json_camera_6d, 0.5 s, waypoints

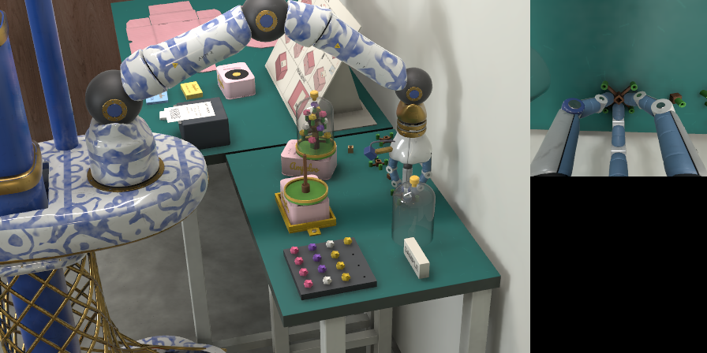R 307 33 1889, 5 84 53, 26 -53 81, 11, tips 0 -17 146, 14 9 147, -6 3 146. Base. Camera 1053, -5 -85 -53
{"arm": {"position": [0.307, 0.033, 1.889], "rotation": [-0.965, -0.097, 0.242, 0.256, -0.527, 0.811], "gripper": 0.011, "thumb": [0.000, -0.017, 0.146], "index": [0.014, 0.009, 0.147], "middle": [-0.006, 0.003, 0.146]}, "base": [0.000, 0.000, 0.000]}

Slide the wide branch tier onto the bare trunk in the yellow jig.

{"arm": {"position": [0.300, 0.024, 1.881], "rotation": [-0.965, -0.097, 0.242, 0.256, -0.527, 0.810], "gripper": 0.000, "thumb": [0.000, -0.013, 0.145], "index": [0.010, 0.005, 0.145], "middle": [-0.005, 0.002, 0.145]}, "base": [0.000, 0.000, 0.000]}
